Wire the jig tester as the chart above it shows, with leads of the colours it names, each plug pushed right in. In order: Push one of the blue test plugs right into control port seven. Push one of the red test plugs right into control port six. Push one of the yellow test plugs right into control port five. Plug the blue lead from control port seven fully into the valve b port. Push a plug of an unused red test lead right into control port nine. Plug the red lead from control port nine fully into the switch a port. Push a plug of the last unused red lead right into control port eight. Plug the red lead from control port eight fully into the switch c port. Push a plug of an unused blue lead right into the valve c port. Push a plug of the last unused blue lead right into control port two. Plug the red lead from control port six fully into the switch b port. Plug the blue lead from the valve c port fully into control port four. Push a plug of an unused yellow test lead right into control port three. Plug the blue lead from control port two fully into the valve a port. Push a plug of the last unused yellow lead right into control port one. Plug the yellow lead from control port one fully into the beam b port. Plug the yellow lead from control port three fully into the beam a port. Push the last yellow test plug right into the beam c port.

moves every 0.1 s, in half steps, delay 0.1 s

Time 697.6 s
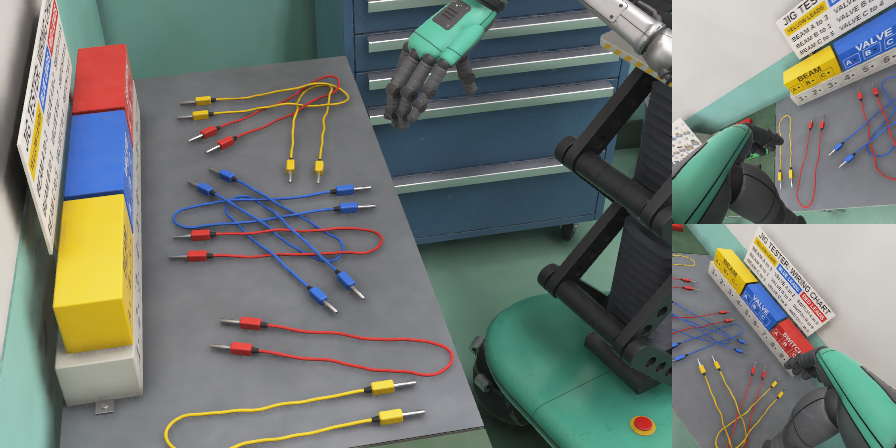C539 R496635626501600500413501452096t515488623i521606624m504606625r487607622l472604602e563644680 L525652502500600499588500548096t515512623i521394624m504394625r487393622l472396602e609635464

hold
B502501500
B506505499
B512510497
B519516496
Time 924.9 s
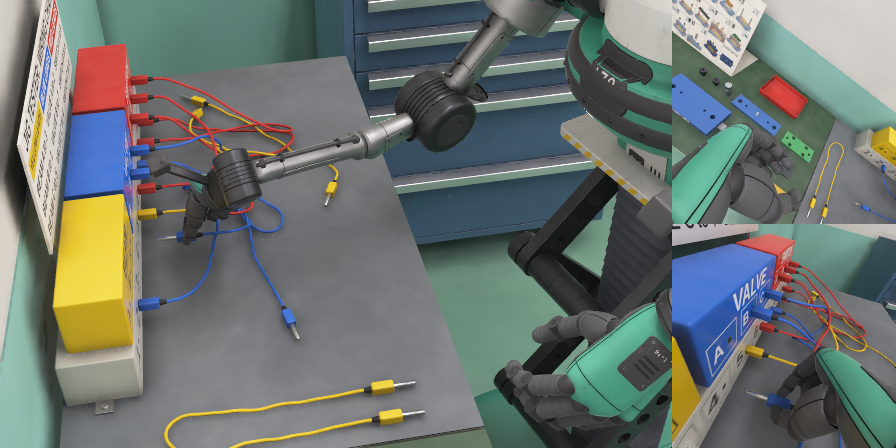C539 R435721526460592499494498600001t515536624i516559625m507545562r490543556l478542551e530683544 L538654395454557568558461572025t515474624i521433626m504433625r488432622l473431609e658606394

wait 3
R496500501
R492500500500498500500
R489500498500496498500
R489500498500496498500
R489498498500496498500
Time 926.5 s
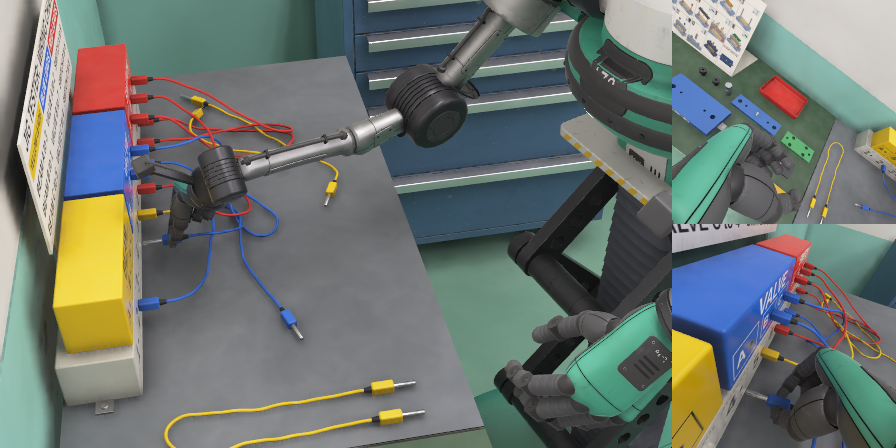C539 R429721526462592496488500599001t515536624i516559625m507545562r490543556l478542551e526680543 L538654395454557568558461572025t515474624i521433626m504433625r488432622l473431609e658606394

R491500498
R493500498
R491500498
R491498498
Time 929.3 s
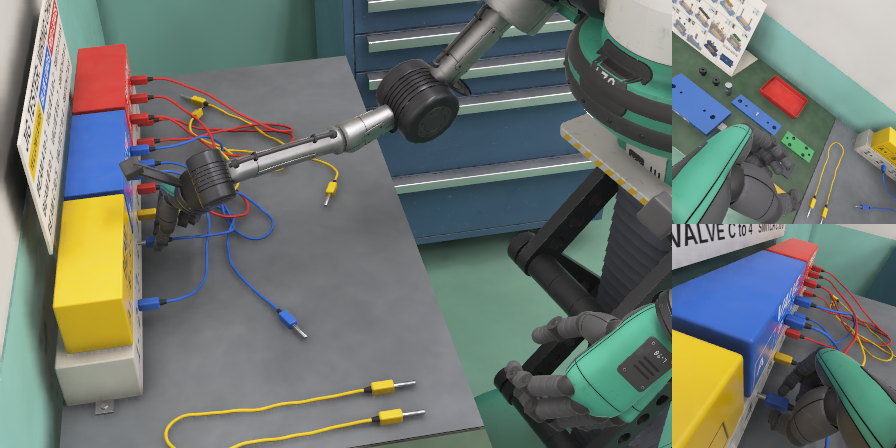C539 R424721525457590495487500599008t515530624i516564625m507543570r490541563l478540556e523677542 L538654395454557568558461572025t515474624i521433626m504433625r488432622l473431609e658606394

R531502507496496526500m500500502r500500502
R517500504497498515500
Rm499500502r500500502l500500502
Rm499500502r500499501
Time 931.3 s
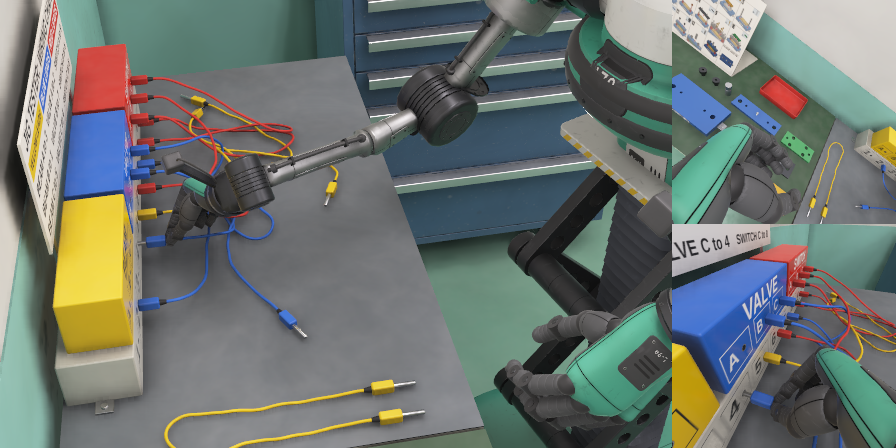C539 R429721526445583492485500599000t515538624i517553626m507544570r490540563l479539556e531685551 L538654395454557568558461572025t515474624i521433626m504433625r488432622l473431609e657606394

R487500497l500501499
R485500496
R480500495
R478500495
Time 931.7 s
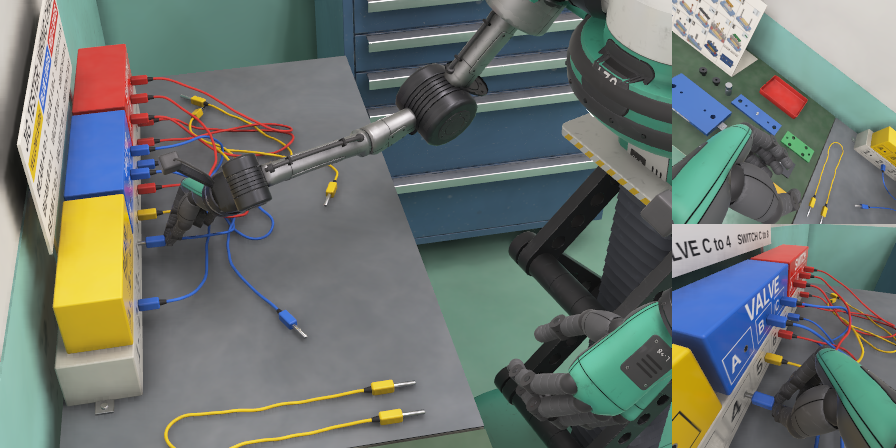C539 R428721526445583492485500599000t514538624i516553626m507544568r490541561l478540555e530684550 L539654395454557568558461572025t515474624i521433626m504433625r488432622l473431609e658606394

R476500494
R474500494
R478502495
R480500495
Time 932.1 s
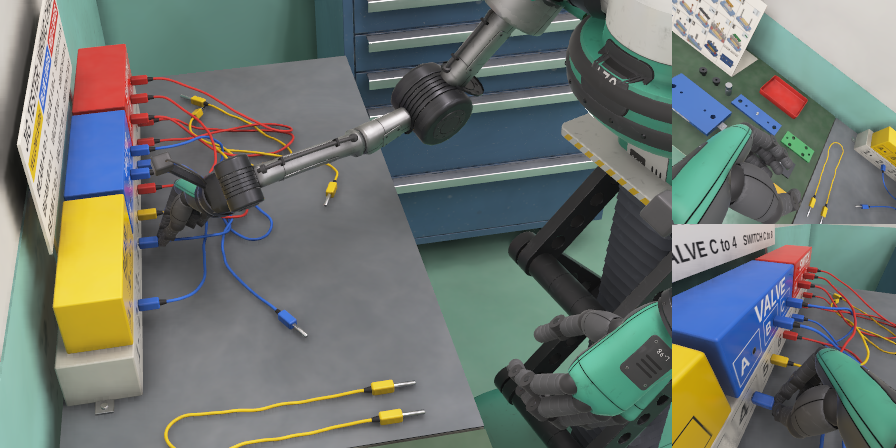C539 R425721526445583492486500599000t514539624i516553626m507544568r490541561l478540555e529683549 L538654395454557568558461572025t515474624i521433626m504433625r488432622l473431609e658606394

R482500494
hold
R482502494
hold
hold
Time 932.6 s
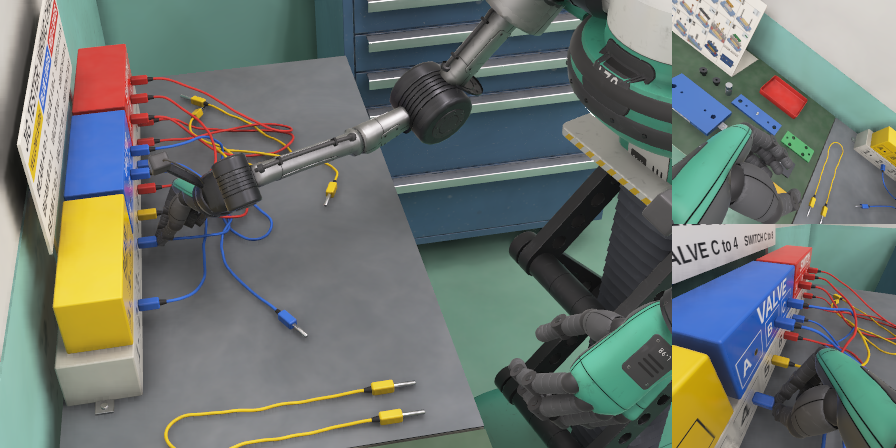C539 R425721526445584493486500599000t514539624i516553626m507544568r490541561l478540555e528682548 L539654395454557568558461572025t515474624i521433626m504433625r488432622l473431609e658606394

R493500498
R502500501500500500500t502500500i501498499m500500502r500500501l501500501
R504500501t501492500i499509500m500500505r500500502l501499503
R506496501t500488501i498516501m500500506
R522480505t500487500i498515499r500500502l500499503
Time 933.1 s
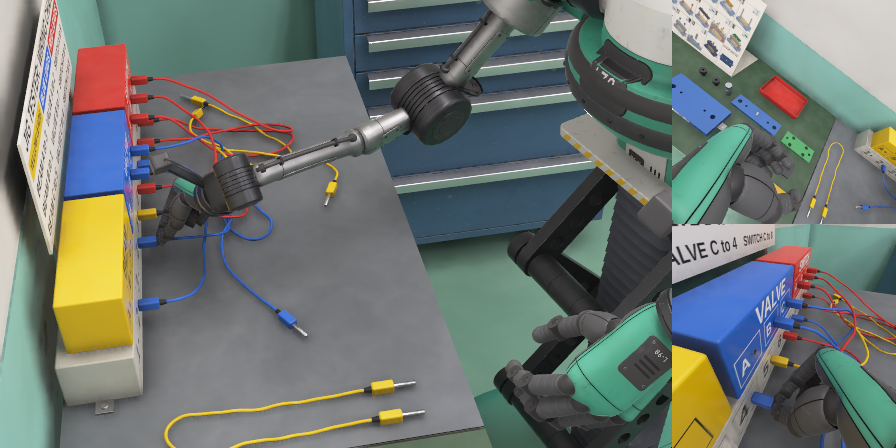C539 R425721526446584493486500599000t515538624i517554626m507544570r490541562l479540556e529683549 L538654395454557568558461572025t515474624i521433626m504433625r488432622l473431609e657606394

R540458511498496499500t500493500i499509499r500500502
R557434515493490496500t500497500i500502499l500500502
R564416517486482495500r500500502e535520561
R563404515484478494500i500499500e529512561
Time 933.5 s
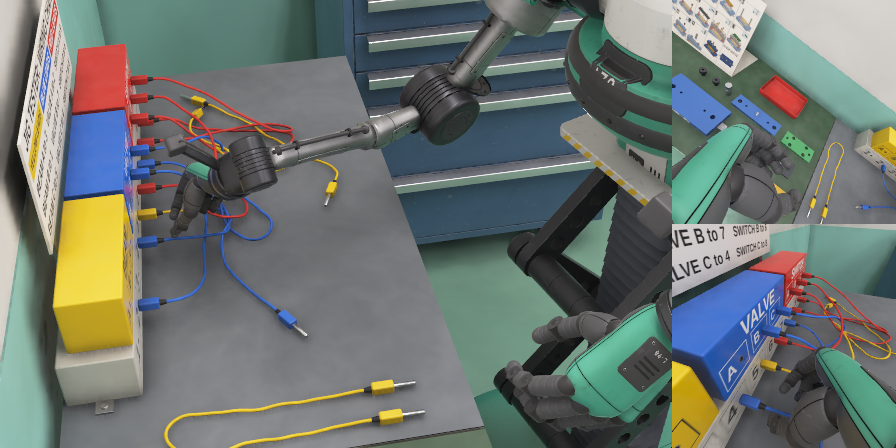C539 R433713526447584489482502598014t515527624i515568625m507544574r490541565l479539559e533686554 L538654395454557568558461572025t515474624i521433626m504433625r488432622l473431609e658606394

R563402507484476494500r500499501
R576422492484478492500
R587448479486478491500
R583470476488480493500
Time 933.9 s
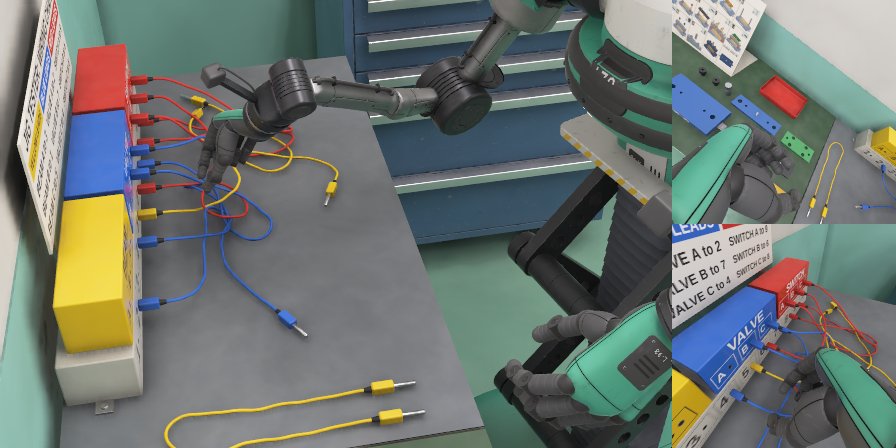C539 R447695527454584471467514593014t515526624i515567625m507544574r490540566l479539560e540689564 L538654395454557568558461572025t515474624i521433626m504433625r488432622l473431609e658606394

R567482478488484495500
R538494487
R515498494
hold
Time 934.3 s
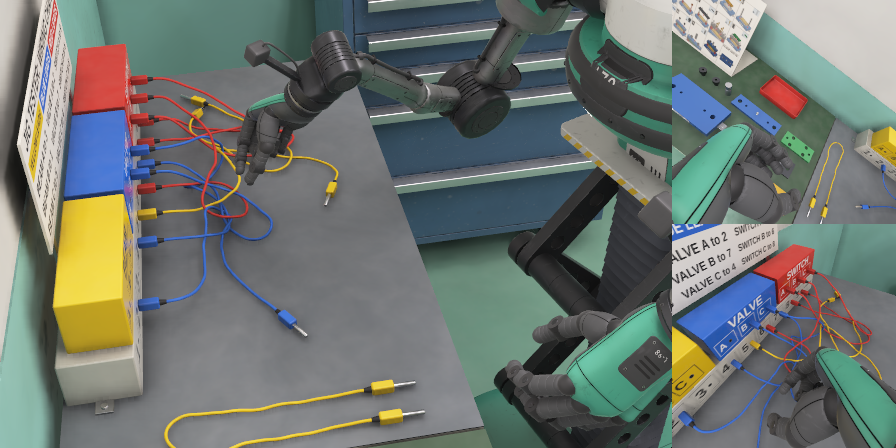C539 R461691522460583460458522588014t515526624i515567625m507544574r490540566l479539560e547692566 L538654395454557568558461572025t515474624i521433626m504433625r488432622l473431609e658606394

R500500500
hold
B501496501
B505485504
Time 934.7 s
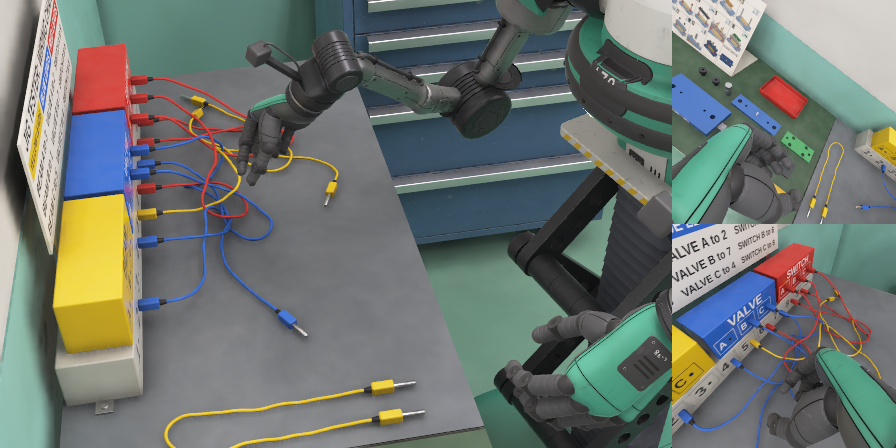C539 R461691522461583460458522588014t515526624i515567625m507544574r490540566l479539560e546692566 L538654395454557568558461572025t515474624i521433626m504433625r488432622l473431609e657606395

B510474507
B511471508
B508479506
hold
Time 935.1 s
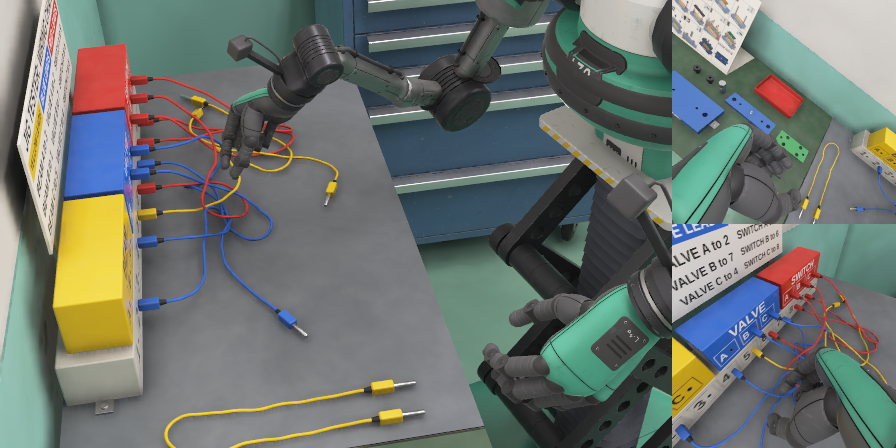C539 R452692528462583459457523587014t515526624i515567625m507544574r490540566l479539560e538692572 L531654403453558567556461573025t515474624i521433626m504433625r488432622l473431609e652606403

hold
hold
hold
hold
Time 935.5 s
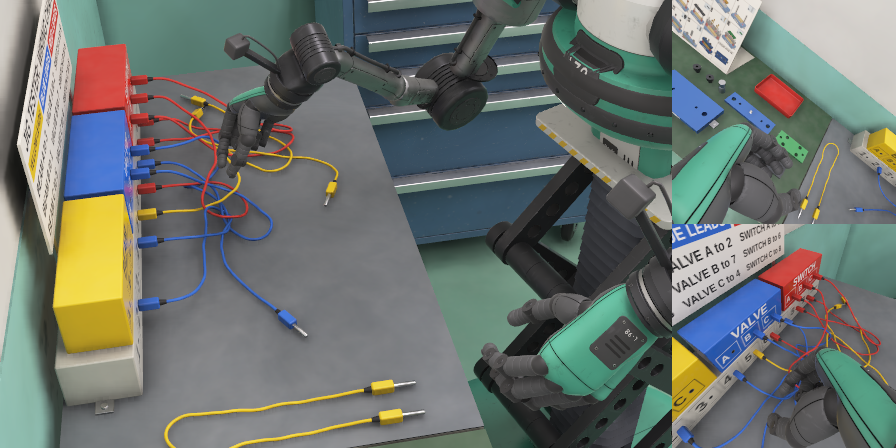C539 R454691526461583460456522587014t515526624i515567625m507544574r490540566l479539560e538692572 L534654400452557567556461573025t515474624i521433626m504433625r488432622l473431609e652606403

hold
hold
hold
hold
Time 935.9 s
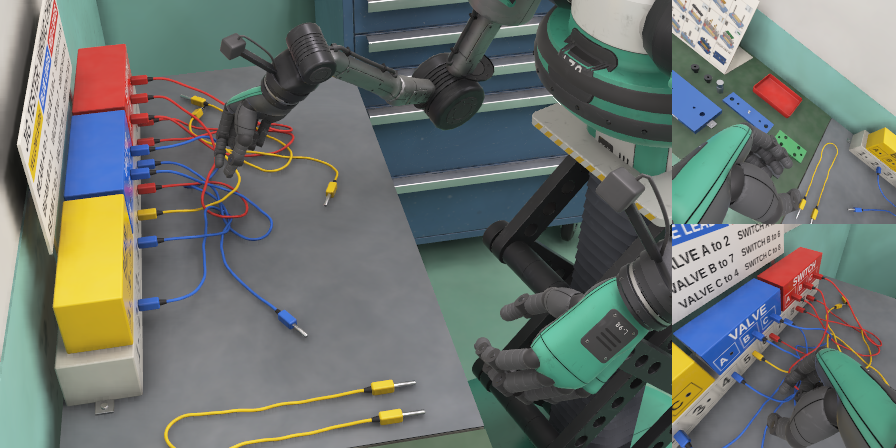C539 R452691527462583459456522587014t515526624i515567625m507544574r490540566l479539560e537692573 L532654402453557567556461573025t515474624i521433626m504433625r488432622l473431609e652606404

hold
R494502530502506500500
R489504560502512500500
R486506587504518501500
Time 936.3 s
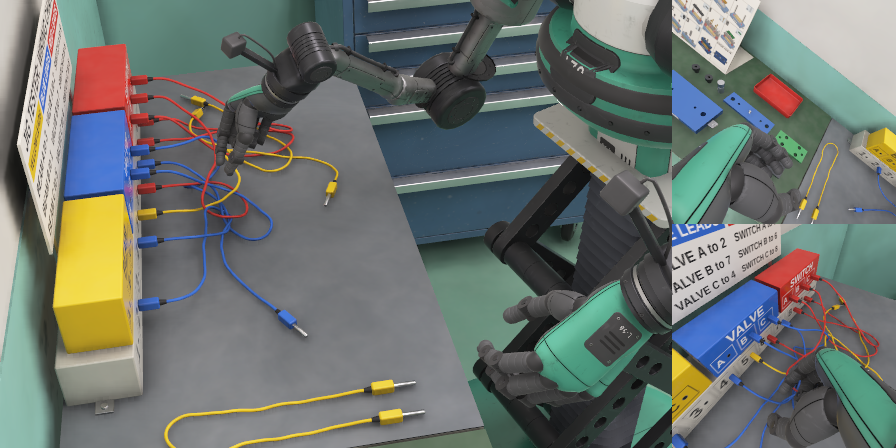C539 R452691530461583461459522588014t515526624i515567625m507544574r490540566l479539560e538692573 L532654401453557567556461573025t515474624i521433626m504433625r488432622l473431609e652606403

R483506600504522501500e515496540
R481506611506524501500e513494542
R480506613506524501500e513492540
R480506613507524503500e512494534
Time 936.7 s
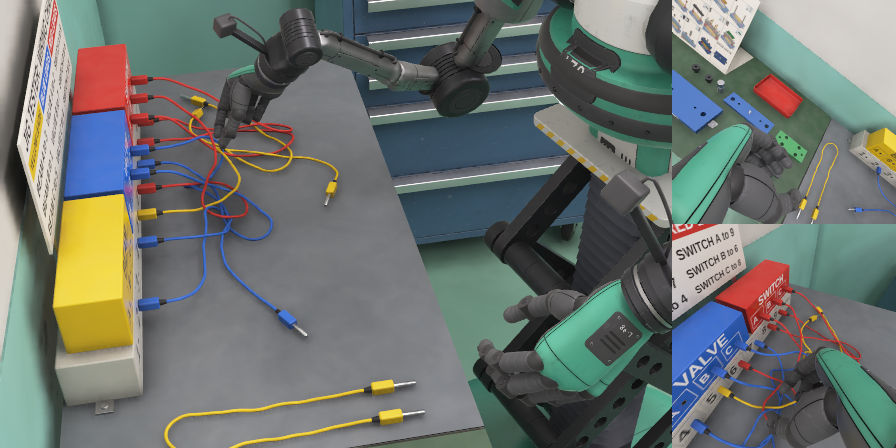C539 R448693554454584471474519595014t515526624i515567625m507544574r490540566l479539560e541691582 L533654401453557567556461573025t515474624i521433626m504433625r488432622l473431609e652606403

R482506613507524503500e511492532
R482508613506524501500e508492529
R482506613506526501500e504490526
R482508613506526501500e499490525
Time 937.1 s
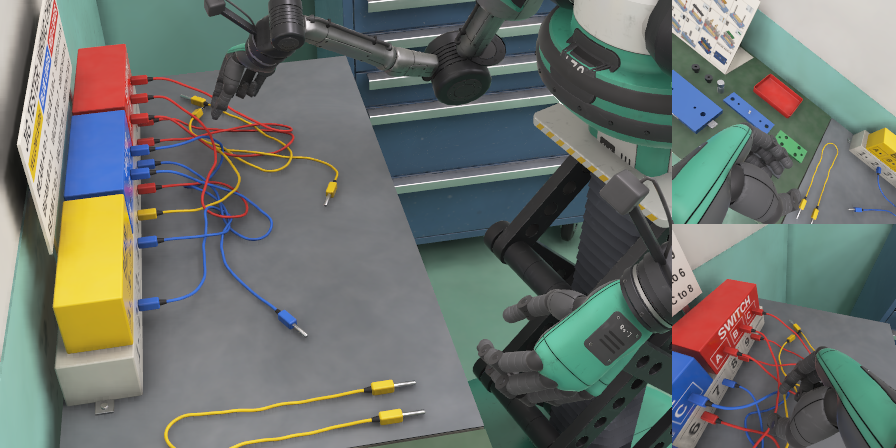C539 R444694574450584480488515598014t515526624i515567625m507544574r490540566l479539560e543689587 L533654401453557567556461573025t515474624i521433626m504433625r488432622l473431609e652606403

R481508611506524501500
R480506611507524503500
R480506611507524503500
R480506611506524501500e484484522
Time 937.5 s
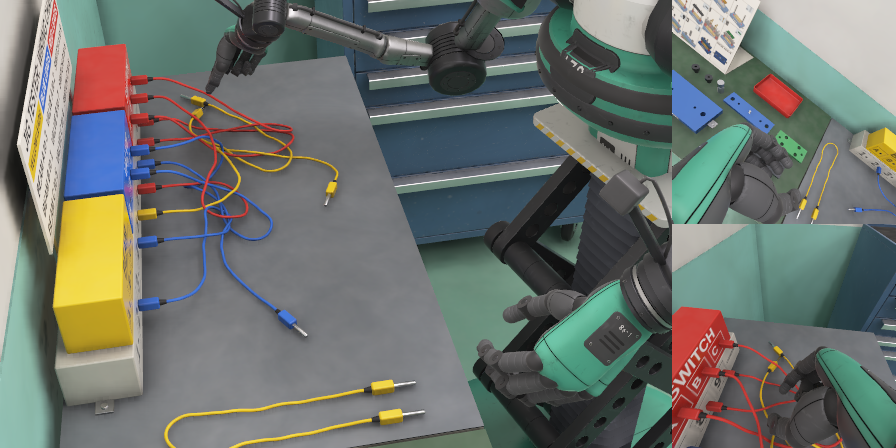C539 R439696600447584494507511599014t515526624i515567625m507544574r490540566l479539560e542687592 L532654401453557567556461573025t515474624i521433626m504433625r488432622l473431609e652606403

R480508611506524501500e480480523
R479514609506524501500e480482519
R476526606507524503500e476482511
R473548592507524503500e472486504
